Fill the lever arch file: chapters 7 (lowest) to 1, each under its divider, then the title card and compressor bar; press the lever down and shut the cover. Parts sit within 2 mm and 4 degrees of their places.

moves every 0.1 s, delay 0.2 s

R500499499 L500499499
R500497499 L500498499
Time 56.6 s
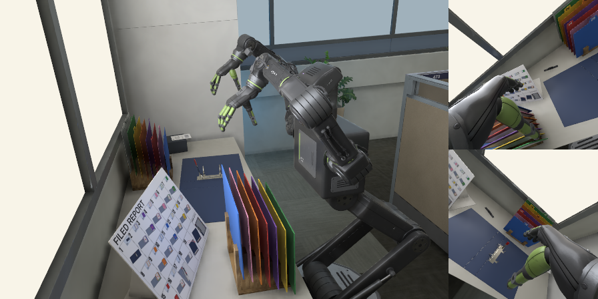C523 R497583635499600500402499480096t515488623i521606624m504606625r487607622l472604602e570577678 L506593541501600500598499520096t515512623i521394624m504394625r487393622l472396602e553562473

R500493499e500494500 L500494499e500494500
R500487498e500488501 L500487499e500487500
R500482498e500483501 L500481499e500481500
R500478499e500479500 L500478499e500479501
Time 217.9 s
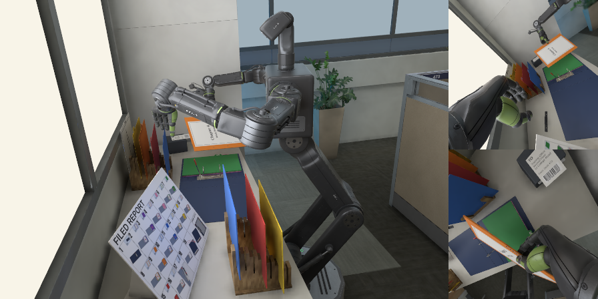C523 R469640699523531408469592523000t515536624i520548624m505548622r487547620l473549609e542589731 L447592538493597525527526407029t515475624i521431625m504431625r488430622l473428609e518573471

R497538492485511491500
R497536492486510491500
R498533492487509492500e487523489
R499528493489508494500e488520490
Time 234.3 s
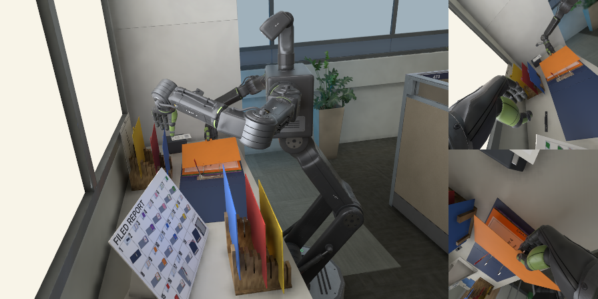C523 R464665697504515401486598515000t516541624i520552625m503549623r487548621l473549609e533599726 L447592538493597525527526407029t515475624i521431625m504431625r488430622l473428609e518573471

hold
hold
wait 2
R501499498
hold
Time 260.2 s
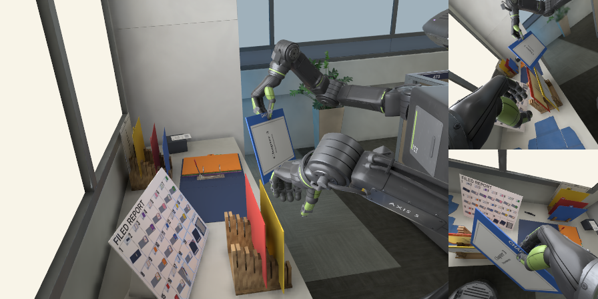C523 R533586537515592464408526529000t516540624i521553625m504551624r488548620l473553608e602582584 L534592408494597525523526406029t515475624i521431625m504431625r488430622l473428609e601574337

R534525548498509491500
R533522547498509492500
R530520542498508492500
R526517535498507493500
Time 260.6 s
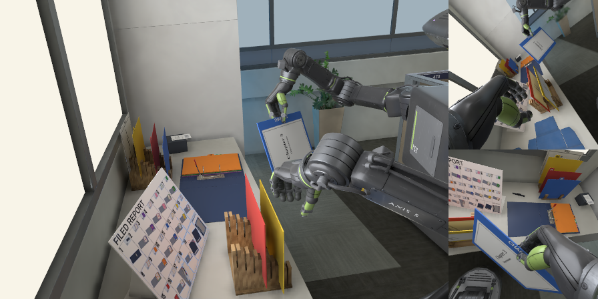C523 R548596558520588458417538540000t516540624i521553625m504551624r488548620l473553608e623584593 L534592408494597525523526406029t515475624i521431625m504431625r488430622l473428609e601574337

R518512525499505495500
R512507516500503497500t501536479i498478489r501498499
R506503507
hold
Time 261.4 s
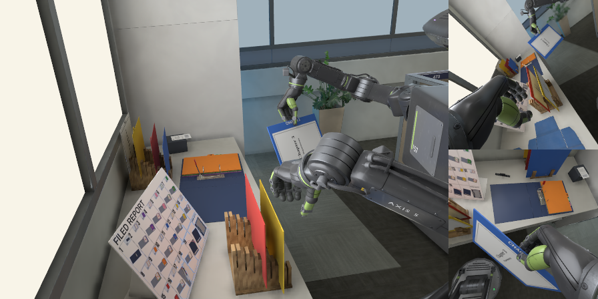C523 R559604572524585454425547547000t515540624i521553625m504551624r488548621l473553608e634583596 L534592408494597525523526406029t515475624i521431625m504431625r488430622l473428609e601574337

hold
R501498499499500499500
hold
R501499499500500500500 B502497500
B506493500
B511487501
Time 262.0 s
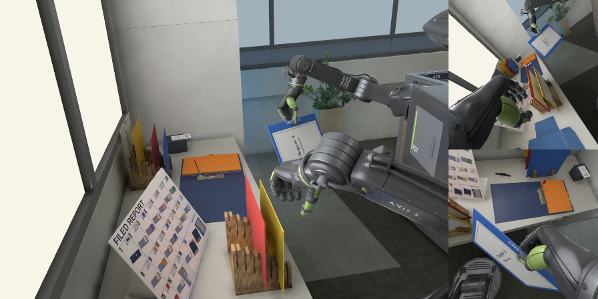C523 R559604572524585453425547547000t515540624i521553625m504551624r488548621l473553608e634583596 L533592408494597525523526406029t515475624i521431625m504431625r488430622l473428609e600574337

B515481501
B519476502
B523472502
B526467502
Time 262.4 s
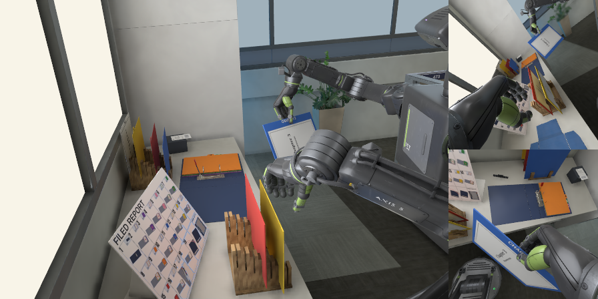C523 R553604580524585454425547547000t515540624i521553625m504551624r488548621l473553608e628583605 L528592416494597525523526406029t515475624i521431625m504431625r488430622l473428609e596574346

B530462502
Rt500536480r500498499 B533459502
B536455503
B538452503
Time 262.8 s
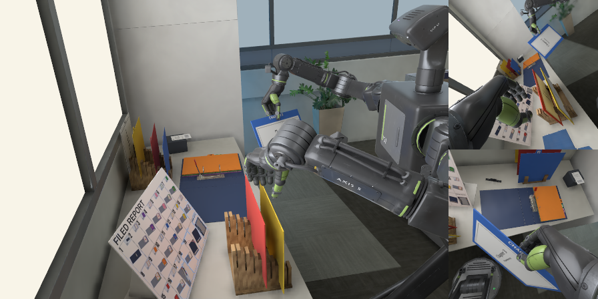C523 R542604596525585454425547546000t515540624i521553625m504551624r488548621l473553608e617583622 L518592432494597525524526406029t515475624i521431625m504431625r488430622l473428609e586574362

B541449503
R501499502 B543447503
B544445503
B545444503
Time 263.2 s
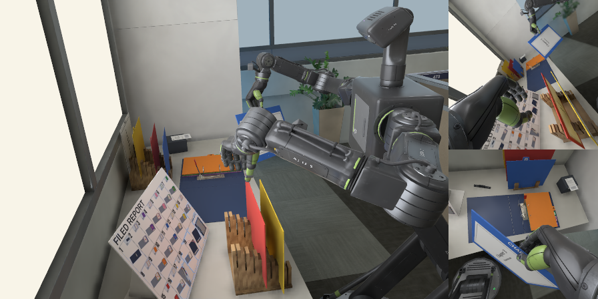C523 R526604619525585454425547546000t515540624i521553625m504551624r488549621l473553608e600583645 L503592454494597525525526407029t515475624i521431625m504431625r488430622l473428609e572574385

B545443503
B546443504
B545444504
B545445503
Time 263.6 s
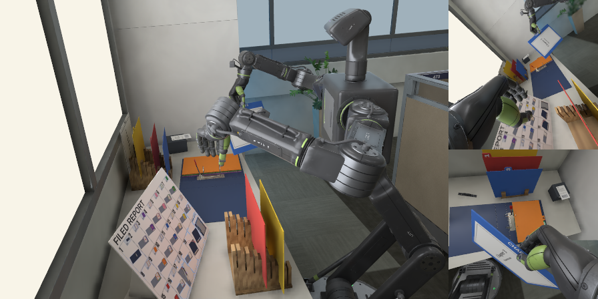C523 R507604645526585454424547545000t515540624i521553625m504551624r488549621l473553608e582583671 L486592480494597525526526407029t515475624i521431625m504431625r488430622l473428609e556574411

B544446503
B542447503
B540449503
B538453503
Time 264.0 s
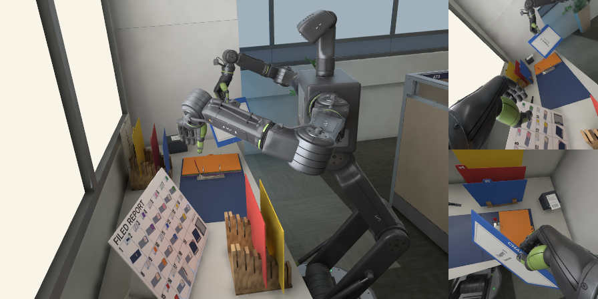C523 R487604672526585454424547544000t515540624i521553625m504551624r488549621l473553608e564583696 L468592507493597525527526407029t515475624i521431625m504431625r488430622l473428609e540574436

B535457502
B532460502
B529464502
B525468502
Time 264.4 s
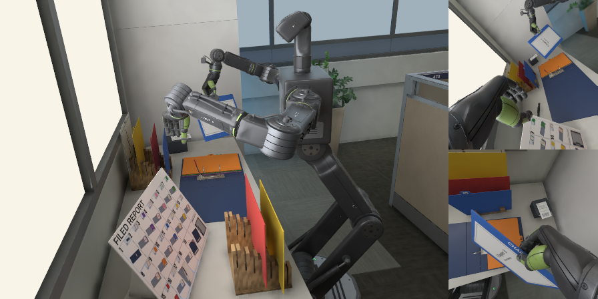C523 R474604689527585454423547544000t515540624i521553625m504551624r488549621l473553608e549583716 L456592524493597525527526407029t515475624i521431625m504431625r488430622l473428609e527574456

B521473502
B518478502
B514483501
B509488500
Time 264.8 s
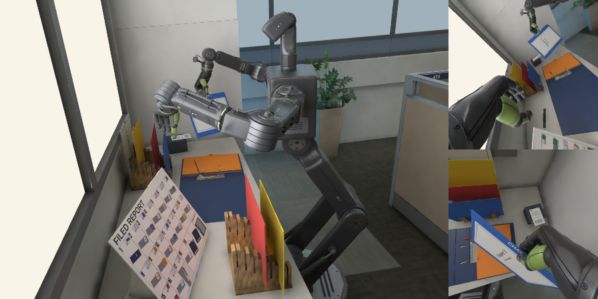C523 R465604701527585454423547543000t515540624i521553625m504551624r488549621l473553608e539583729 L448591536493597525528526407029t515475624i521431625m504431625r488430622l473428609e519574468

B505494500
hold
hold
hold
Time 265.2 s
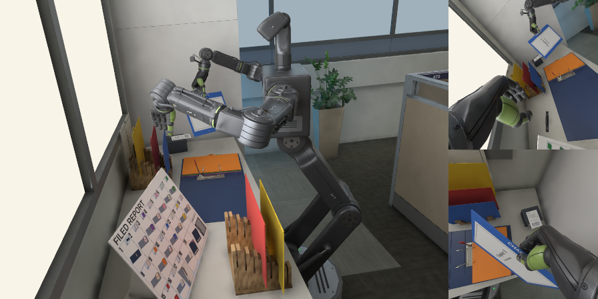C523 R462604704527585454423547543000t515540624i521553625m504551624r488549621l473553608e537583732 L446592539493597525528526407029t515475624i521431625m504431625r488430622l473428609e517574471

hold
hold
hold
Rt500536479i498479489m500494497r500498499
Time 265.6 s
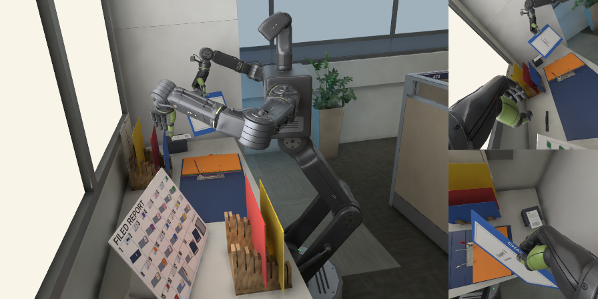C523 R462604704527585455423547543000t515540624i521553625m504551624r488549621l473553608e536583732 L446592539493597525528526407029t515475624i521431625m504431625r488430622l473428609e517574471

hold
hold
R501502499498501499500
R501507499496502497500
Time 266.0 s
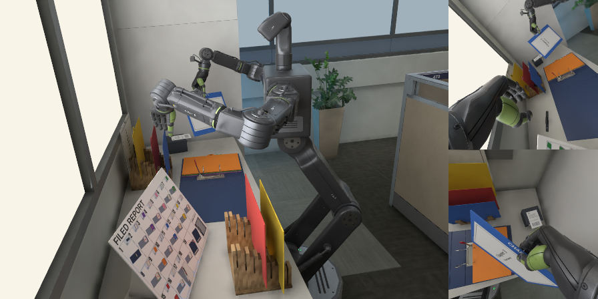C523 R463604704527585455423547543000t514540624i521553625m504551624r487550621l473553608e537583732 L446592539493597525528526407029t515475624i521431625m504431625r488430622l473428609e517574471

R501514498494504496500
R502519497492506494500
R503526497489508492500
R503532496486510490500
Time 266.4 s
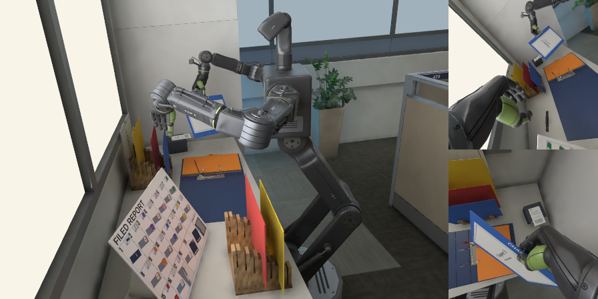C523 R463610703529579446429555543000t514540624i521553625m504551624r487550621l473553608e537584732 L446592539493597525528526407029t515475624i521431625m504431625r488430622l473428609e517574471

R503536495484511489500
R503539494483512489500
R504540494483512488500
R504540494483512488500
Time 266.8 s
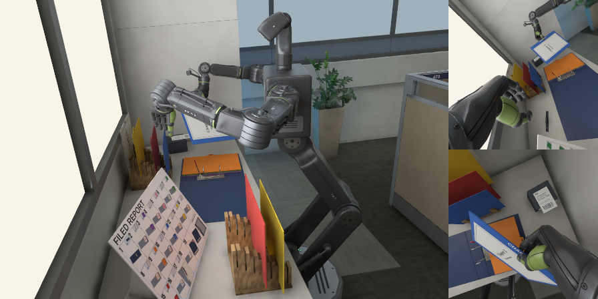C523 R463625700529559425445575538000t514540624i521553625m504551624r487550621l473553608e539588732 L446592539493597525528526407029t515475624i521431625m504431625r488430622l473428609e517574471

R504540494483512488500
R505540494483512488500
R505540493483511488500
R505539493483511488500
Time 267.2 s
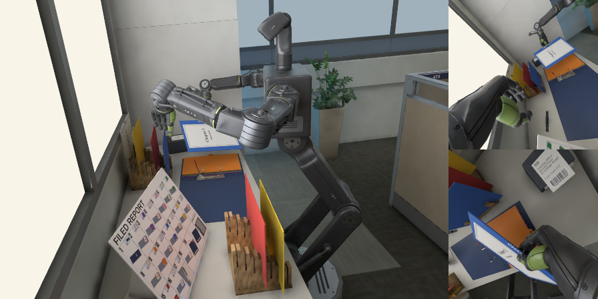C523 R464644697522529407468592521000t514540624i521552625m504552624r487550621l473553608e538594731 L446592539493597525528526407029t515475624i521431625m504431625r488430622l473428609e517574471

R504538493484511489500
R504535493486511490500e494522491
R504529494488509491500m501495498e494519491
R504522495490507493500e494516492
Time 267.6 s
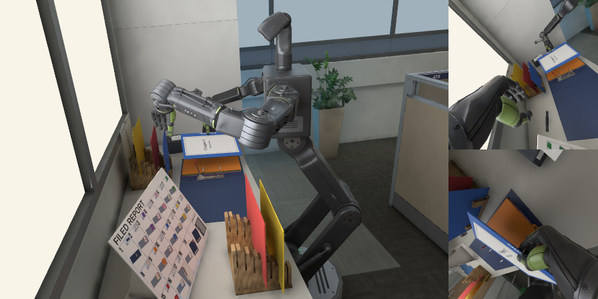C523 R465657694510506401484599504000t514540624i521552625m504552624r487550621l473553608e536604727 L446592539493597525528526407029t515475624i521431625m504431625r488430622l473428609e517574471

R503515496493505495500
R503510497496503497500
R502504498498501499500m500494497
R501500499
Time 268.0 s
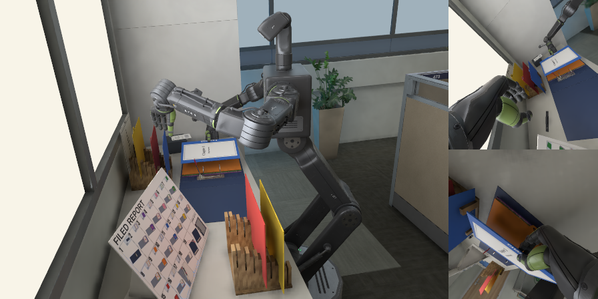C523 R465665692503494400491599494000t514540624i521552625m504552624r487550621l473553608e534610724 L446592539493597525528526407029t515475624i521431625m504431625r488430622l473428609e517574471

hold
hold
R501498500499500500500
hold
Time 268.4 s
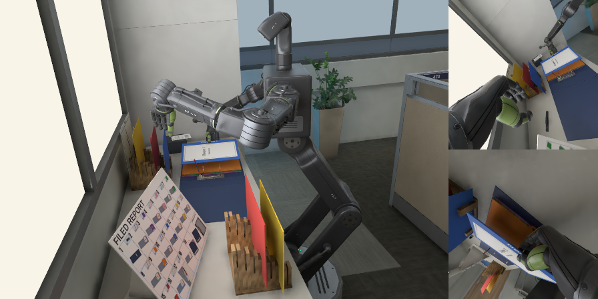C523 R465665692502494400491599494000t514540624i521552625m504552624r487550621l473553608e534610724 L446592539493597525528526407029t515475624i521431625m504431625r488430622l473428609e517574471

hold
hold
hold
hold
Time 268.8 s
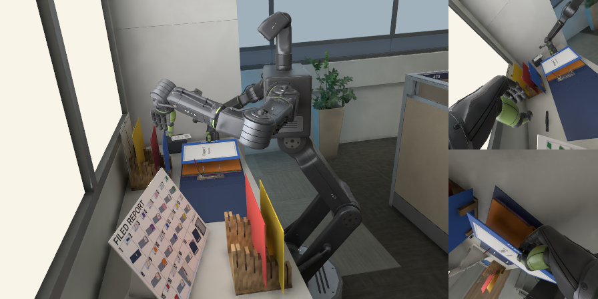C523 R465665692502493400492599493000t514540624i521552625m504552624r487550621l473553608e534610724 L446592539493597525528526407029t515475624i521431625m504431625r488430622l473428609e517574471

hold
R500499499
R500499498
hold
R501498499
hold
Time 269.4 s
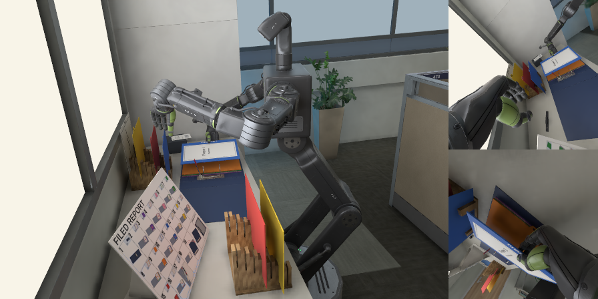C523 R465665692502493400492599493000t514540624i521552625m504552624r487550621l473553608e534611724 L446592539493597525528526407029t515475624i521431625m504431625r488430622l473428609e517574471

hold
R501499499
R501501498500500500500
R501502496501500500500
R501503495501500501500
R502503495502499501500
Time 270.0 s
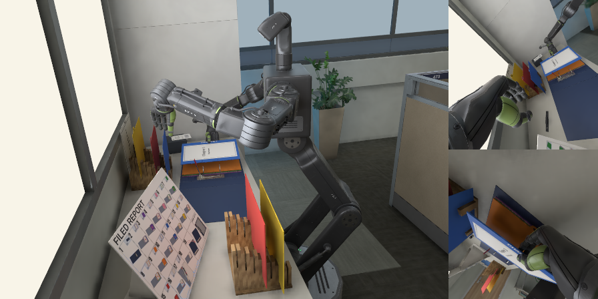C523 R465666691502494400492599494000t514540624i521552625m504552624r487550621l473553608e534611724 L446592539493597525528526407029t515475624i521431625m504431625r488430622l473428609e517574471

R502503495
R501502496501500500500
R501502497
R501504499
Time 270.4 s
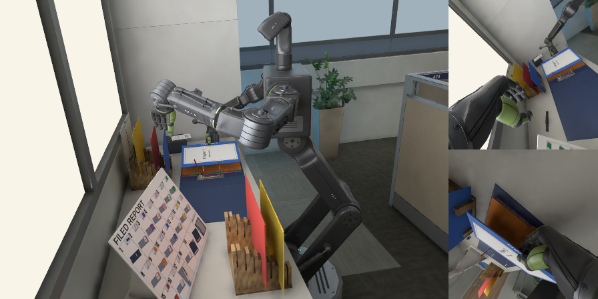C523 R465668689503496400491600496000t514540624i521552625m504552624r487550621l473553608e534611724 L446592539493597525528526407029t515475624i521431625m504431625r488430622l473428609e517574471

R501507500500500501500
R501508501
R501508500501500500500
R501505500505500500500
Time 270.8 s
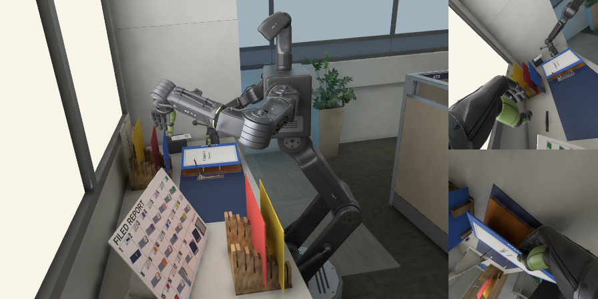C523 R465671689503497400490599497000t514540624i521552625m504552624r487550621l473553608e533612723 L446592539493597525528526407029t515475624i521431625m504431625r488430622l473428609e517574471

R500502500509500501500
R500501501514500501500m500495498r501496498
R501501501518500501500
R501502501520500501500
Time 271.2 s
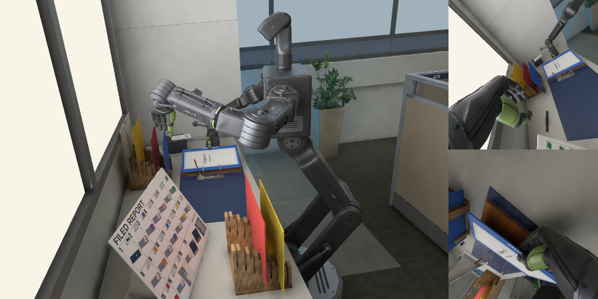C523 R465674689503510401490599510000t514540624i521552625m504552624r487550621l473553608e535610725 L446592539493597525528526407029t515475624i521431625m504431625r488430622l473428609e517574471

R501502500520500501500
R501502500520501501500
R501502500520501501500
R500502499517500501500
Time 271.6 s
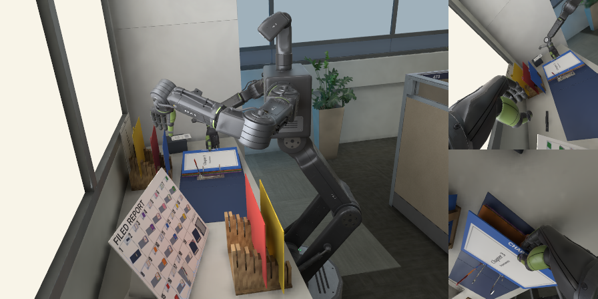C523 R465676689503536407489593535000t514541623i521553625m503552625r487551622l473553609e538603728 L446592539493597525528526407029t515475624i521431625m504431625r488430622l473428609e517574471

R500501499513500501500t502534481r502493497l501497499
R500500500507500500500
R501500500
hold
